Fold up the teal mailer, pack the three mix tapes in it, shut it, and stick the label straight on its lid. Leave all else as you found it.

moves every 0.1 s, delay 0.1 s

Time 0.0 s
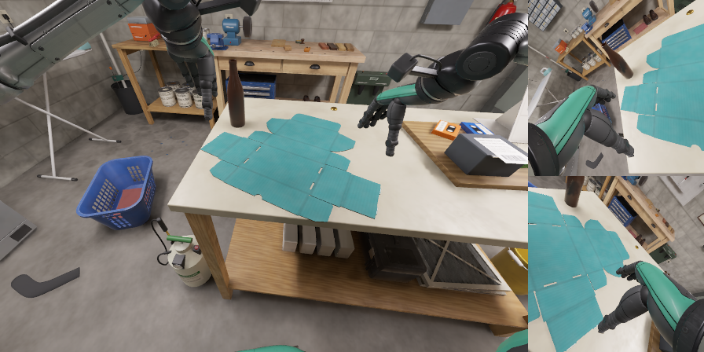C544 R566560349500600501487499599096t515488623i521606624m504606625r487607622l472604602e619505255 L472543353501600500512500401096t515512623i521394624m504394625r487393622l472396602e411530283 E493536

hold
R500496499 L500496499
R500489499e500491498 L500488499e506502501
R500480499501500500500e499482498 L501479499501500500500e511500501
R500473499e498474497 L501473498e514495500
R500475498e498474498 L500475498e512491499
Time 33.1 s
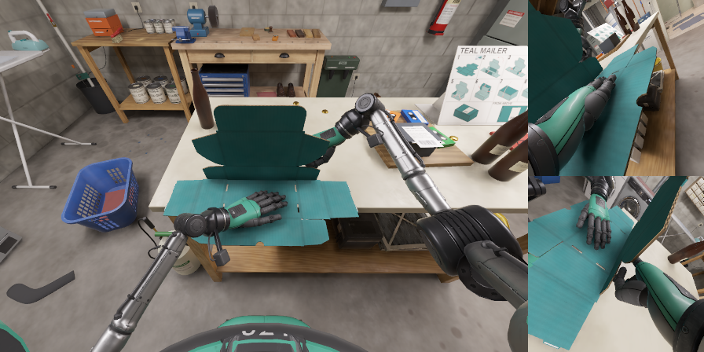C548 R542609360501600500400501499000t532581583i528648590m506540564r490538559l479537555e581576285 L497633321535592515425537445030t555396574i527357597m505347602r483355598l460377585e426604228 E500545

R508506509500501502500i499496505 L498516501m499511511
R510506509500502502500i503498503 L498514501491499506500r491518515
R518505508500502502500i503502498 L498505501492499505500e506502506
R528502507500503501500 L498493500494499505500e505502505
R541500506500504500500i501501499 L499474500498499505500e503501505
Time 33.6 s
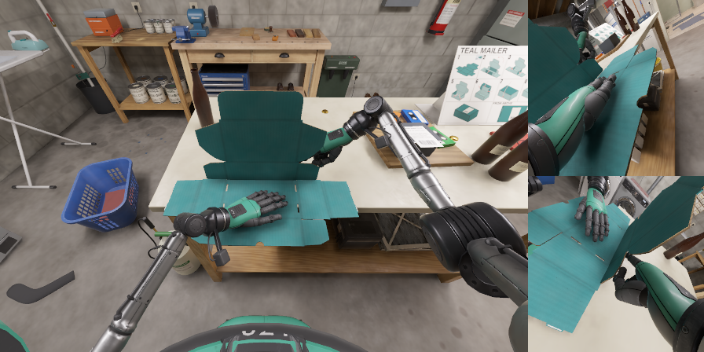C548 R549611363497600500400497501000t532581583i526646595m506540564r490538559l479537555e581575285 L497631320535593515425537445028t555396574i527357597m503349605r480358601l460377585e427604227 E500545

R549497504500505498500 L499459499502499504500r495514511e500500506
R552495501500506498500 L500452499504500501500m501496496r500502502e500499507
R547496499500506498500i500499501 L500459498504500500500m501492492r504487490
R530497499500504499500 L501476499503500500500m501491491r506484486
Ri500499501 L500492500m500494494r507488488
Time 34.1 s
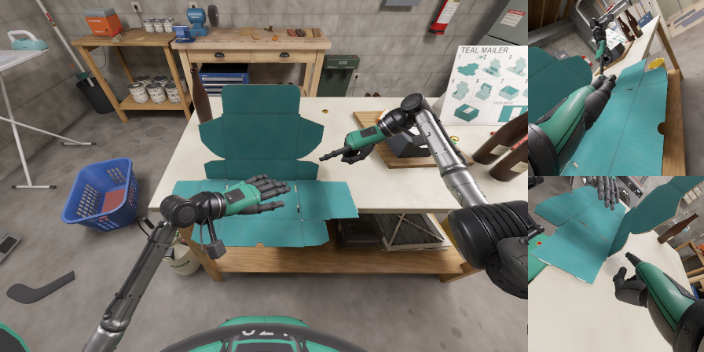C548 R573610364499600500401499511000t532581583i527645595m506540564r490538559l479537555e590570283 L497612320532593521424538447028t555396574i527357597m504350605r477361604l460377585e426604229 E500545

Ri500498502 Lr505494494
L499500500
Ri500499501
hold
L501500499
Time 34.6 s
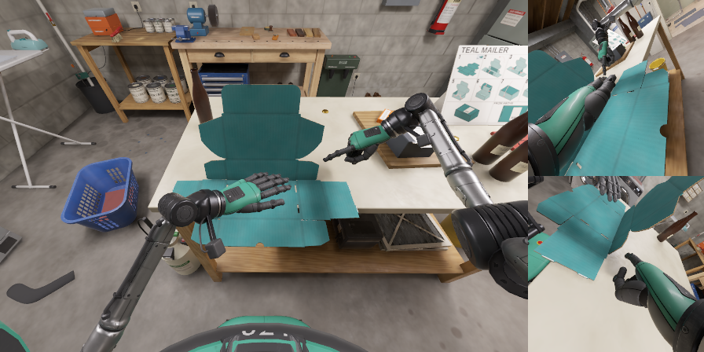C548 R573610364499600500401499511000t532581583i527643597m506540564r490538559l479537555e591570283 L497611320531593521424538447030t555396574i527357597m504346602r482355597l460377585e427604229 E500545

L501500499
hold
hold
R506502482501505503500
R511503464501510505500 L500499500
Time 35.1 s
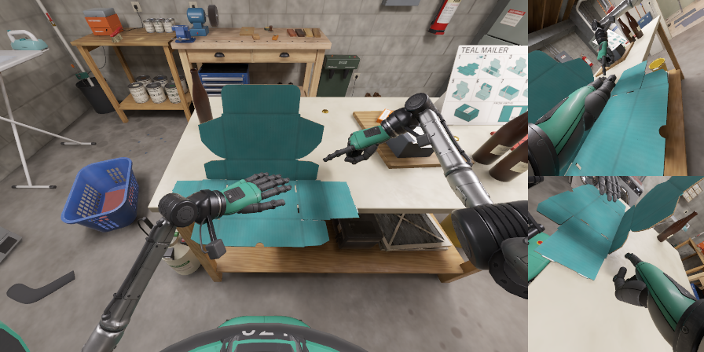C548 R573610363499600500401499512000t532581583i527643597m506540564r490538559l479537555e591570283 L497611319531593521424538447030t555396574i527357597m504346602r482355597l460377585e427604228 E500545

R512503451501512507500
R507501452501511507500
R503501469500507504500
R500501488500503502500
hold
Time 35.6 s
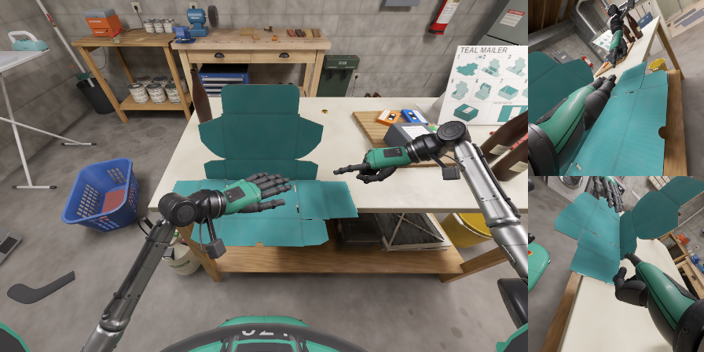C548 R576611345490599503405490528000t532581583i527643597m506540564r490538559l479537555e602582259 L497611320531593521424538448030t555396574i527357597m504346602r482355597l460377585e426604229 E500545

hold
hold
hold
R501500499
hold
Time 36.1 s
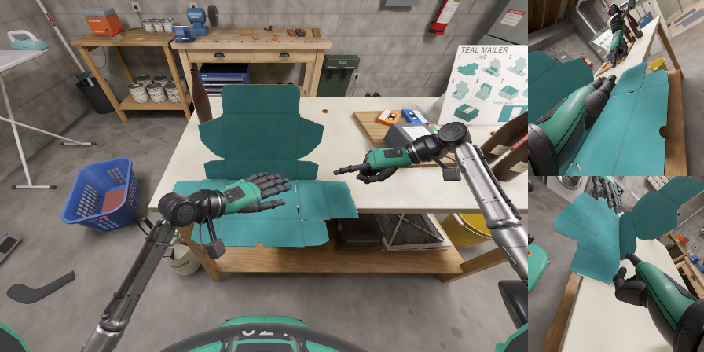C548 R576611344489599503405489528000t532581583i527643597m506540564r490538559l479537555e602582258 L497611320531593521424538448030t555396574i527357597m504346602r482355597l460377585e427604229 E500545

hold
hold
Lt504502501i499502502
Lt519519511i498509510m500507506r500502502l500500501
Lt522547529i496522519m500521516r502510509l502502503
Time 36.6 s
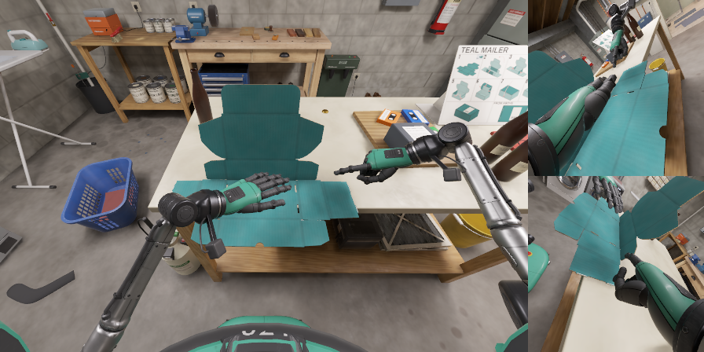C548 R577611344490599503405489528000t532581583i527643597m506540564r490538559l479537555e602582258 L497611320531593521424538448030t557398575i527358598m504347602r482355598l460377585e427604229 E500545

Lt500575543i495529522m500530518r503519515l505508510
Lt457589539i496527517m500530515r504527518l509515515
Lt445570522m500526508r503525514l510516514
Lt457537506i499508504m500517504r502517508l506510508
Lt482519497r501510504l503504503
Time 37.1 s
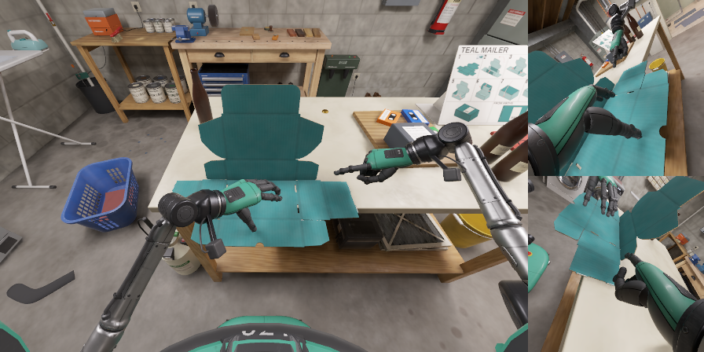C548 R577611344490599503405489528000t532581583i527643597m506540564r490538559l479537555e602582258 L497611319531593521424538448095t531501626i521392623m504388624r487386619l471394601e427604229 E500545

Lt490508497
R496502489501503502500 L499498504499503502500t494496499i500505501m500506500r500508501l501504502
R490507468502507505500e509511457 L498496511498508505500t495487501i500509501m500511500r500512500l501508504
R485510452503510507500e508515435 L496494516498511508500t498484501i500510500m500512500r500511500
R483510446504511508500e500516428 L495493518497512509500t499487500i500507499m500512500r500511500
